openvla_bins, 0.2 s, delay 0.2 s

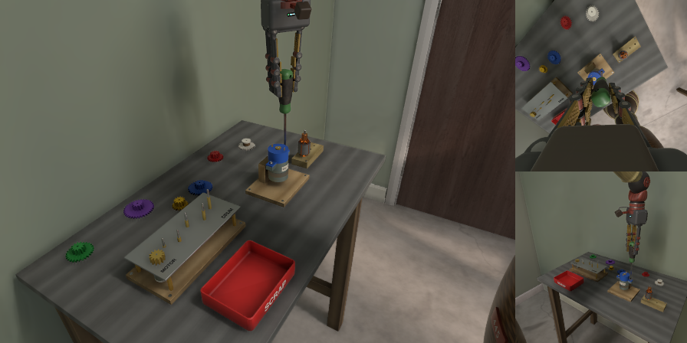R 61 -198 826, 3 84 54, 92 -23 31, 33. Camera 550, -3 -84 -55

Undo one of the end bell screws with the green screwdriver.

128 129 127 126 57 82 0
